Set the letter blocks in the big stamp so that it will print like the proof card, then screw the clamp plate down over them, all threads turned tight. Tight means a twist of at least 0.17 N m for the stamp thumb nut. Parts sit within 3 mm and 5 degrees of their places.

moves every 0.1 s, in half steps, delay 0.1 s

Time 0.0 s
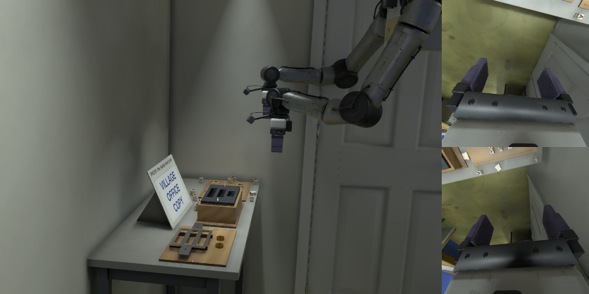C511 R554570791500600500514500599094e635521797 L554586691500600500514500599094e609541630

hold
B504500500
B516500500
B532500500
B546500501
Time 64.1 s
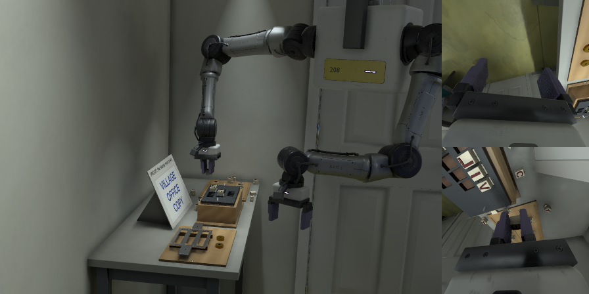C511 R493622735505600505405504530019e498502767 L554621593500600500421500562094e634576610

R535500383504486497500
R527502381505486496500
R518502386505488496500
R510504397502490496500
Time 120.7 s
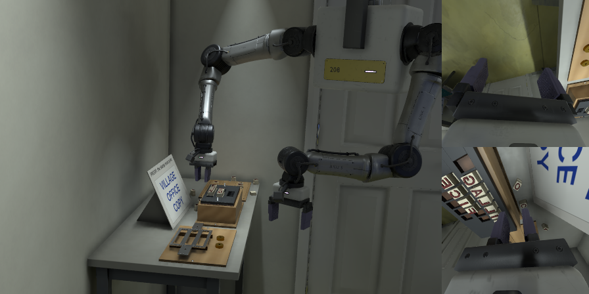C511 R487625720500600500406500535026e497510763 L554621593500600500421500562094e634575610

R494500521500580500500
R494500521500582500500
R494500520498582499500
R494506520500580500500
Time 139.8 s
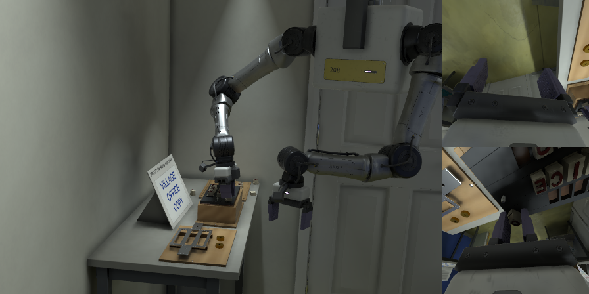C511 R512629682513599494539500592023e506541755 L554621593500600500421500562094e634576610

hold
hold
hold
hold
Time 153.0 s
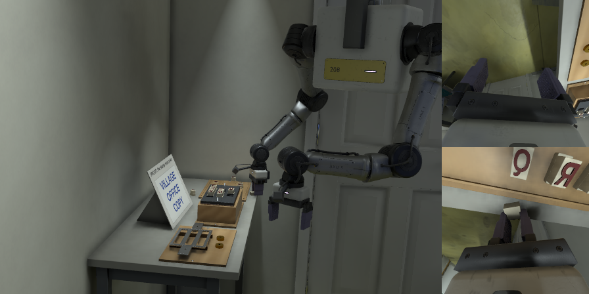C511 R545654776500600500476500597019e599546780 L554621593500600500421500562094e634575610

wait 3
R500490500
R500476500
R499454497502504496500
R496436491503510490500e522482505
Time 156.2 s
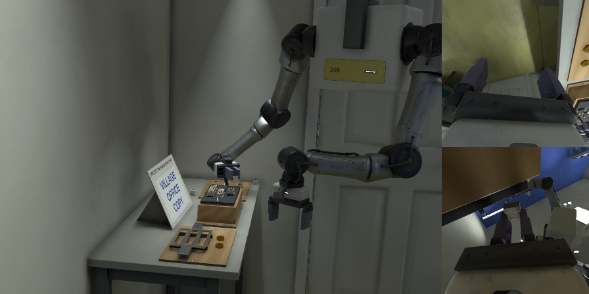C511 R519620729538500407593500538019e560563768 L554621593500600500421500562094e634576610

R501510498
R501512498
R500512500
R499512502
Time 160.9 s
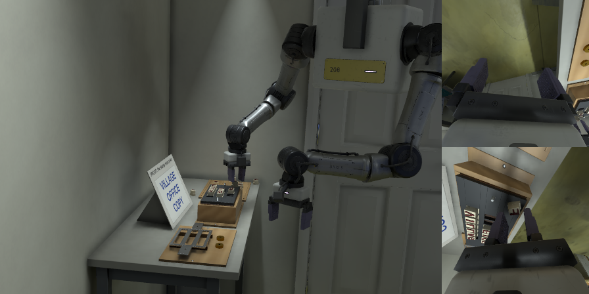C511 R520627727500600500592500540032e566546785 L554621593500600500421500562094e634575610

R500516500
R500512500e494502499
hold
hold
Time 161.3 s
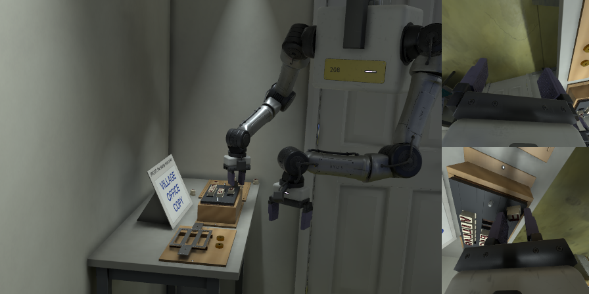C511 R520630727500600500592500540032e566547784 L554621593500600500421500562094e634575610

hold
R500500500500500500468
hold
hold
hold
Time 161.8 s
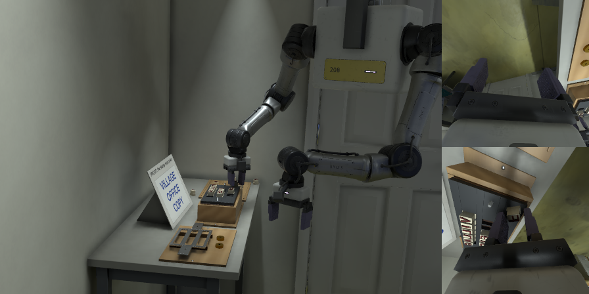C511 R520630727500600500592500540028e566547784 L554621593500600500421500562094e634576610

hold
hold
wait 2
R500490500
R500482500
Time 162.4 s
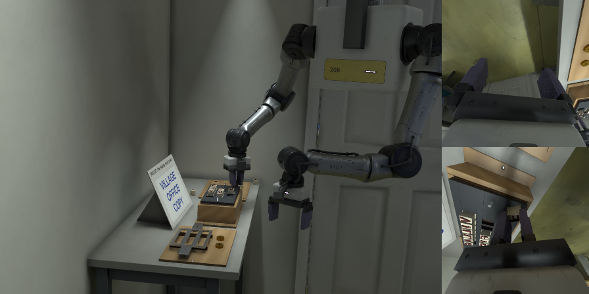C511 R520630727500600500592500540019e566547784 L554621593500600500421500562094e634576610

R498476499500496500500
R496478498500488500500
R496486495500474500500
R491496495502458501500
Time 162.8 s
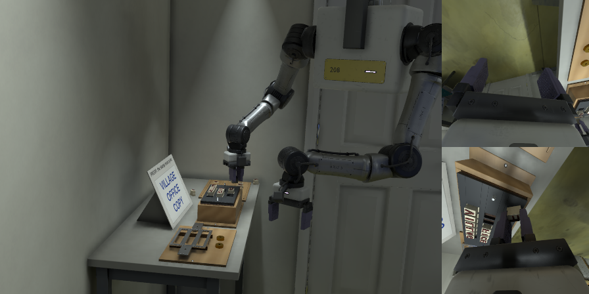C511 R520625727500600500589500545019e565545786 L554621593500600500421500562094e634576610

R488500492501440503500
R485500490500426504500e425462511
R485500490500420504500e418458507
R483500489500418504500e418458503
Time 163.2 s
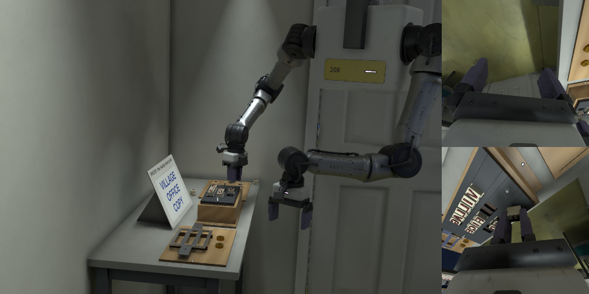C511 R517625725497600500560502580019e554539788 L554621593500600500421500562094e634576610

R483500489500420504500e420460497
R486498488500420504500e420458493
R486498488498420504500
R484498487496418503500
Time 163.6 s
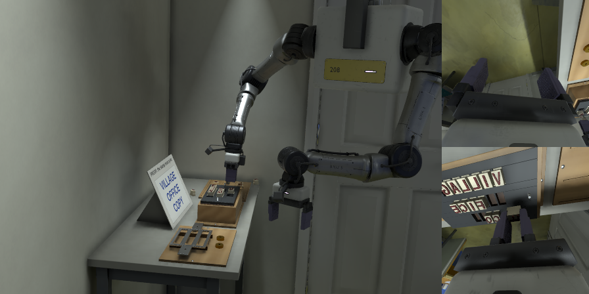C511 R514625723494600498506503600019e537531787 L554621593500600500421500562094e634575610

R484500487496420503500
R486500488496420503500
R488500489496420503500
R486500488496418503500
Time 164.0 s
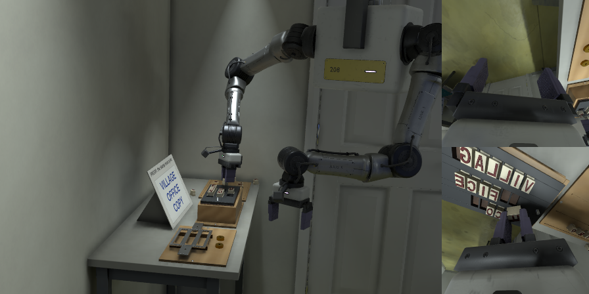C511 R511625720495600492450505586019e521522782 L554621593500600500421500562094e634575610

R486500488496420500500
R488498489496420500500
R488498489496424500500
R489500490496434500500
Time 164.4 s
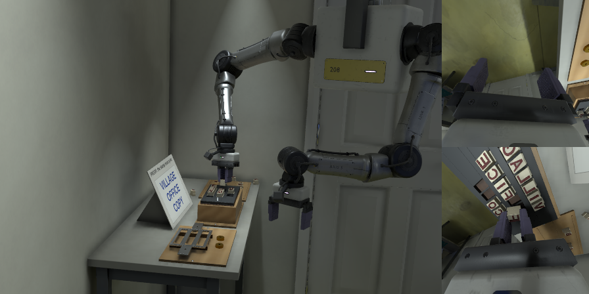C511 R508625718500599487411506544019e509516775 L554621593500600500421500562094e634575610

R492500494498450499500
R495502497498466499500
R499508497498484499500
R501514498
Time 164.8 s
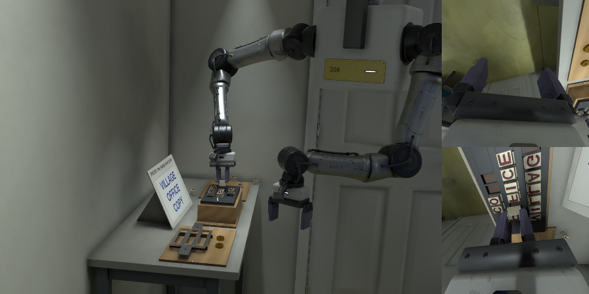C511 R507626717505599486401507513019e504513771 L554621593500600500421500562094e634575610

R502514501
R500508500
R498504499
hold
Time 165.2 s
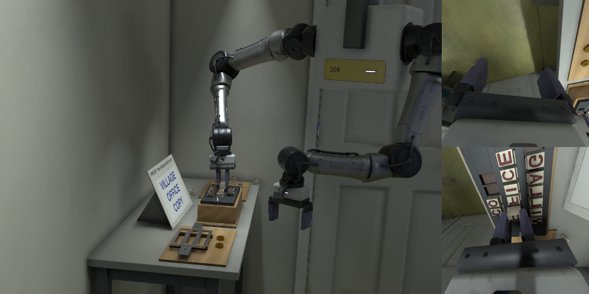C511 R507628717505599486401507513019e505516771 L554621593500600500421500562094e634575610

hold
hold
R500502500
R500506500
R500510500
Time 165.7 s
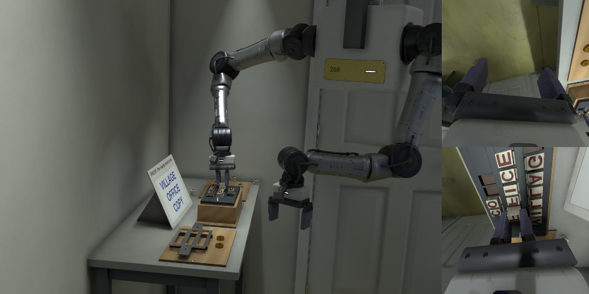C511 R507628716505599486401507513019e505517771 L554621593500600500421500562094e634575610

R500510500
R500508500
R500506500
R499504502
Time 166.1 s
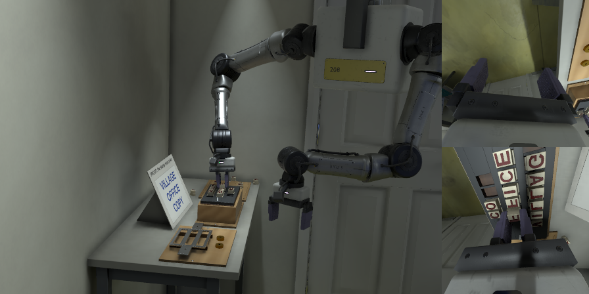C511 R507630717505599486401507513019e506519772 L554621593500600500421500562094e634575610

R496502503
R495502504502500501500
R496502503505500503500
R499504502509500505500
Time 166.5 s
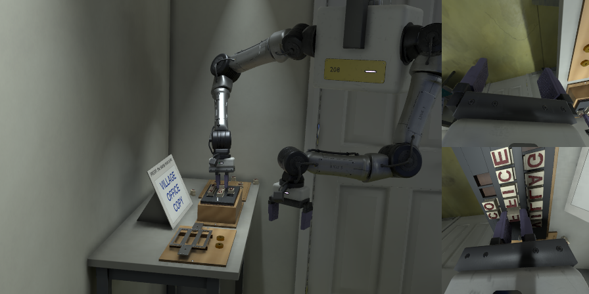C511 R507631717505599487401507513019e507519771 L554621593500600500421500562094e634575610

R500506500513500505500
R500508500515500506500
R500508500515500506500
R500506500511500505500
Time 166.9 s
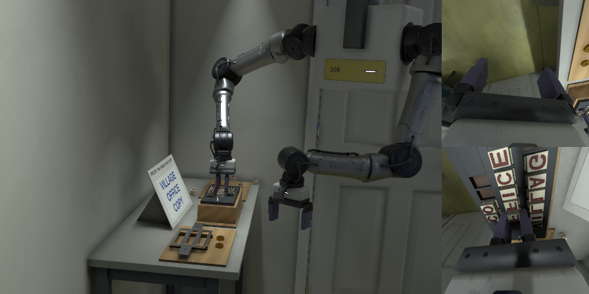C511 R507632717501600496401502513019e508523771 L554621593500600500421500562094e634575610

R500504500
R500502500502500501510
R500502500500500500507
hold
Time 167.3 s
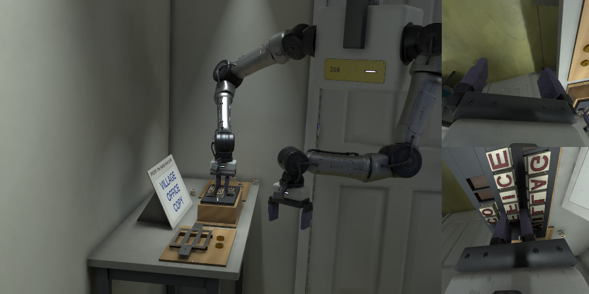C511 R507633717500600500401500513019e509525771 L554621593500600500421500562094e634575610

hold
hold
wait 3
Re509506505
Re528518516
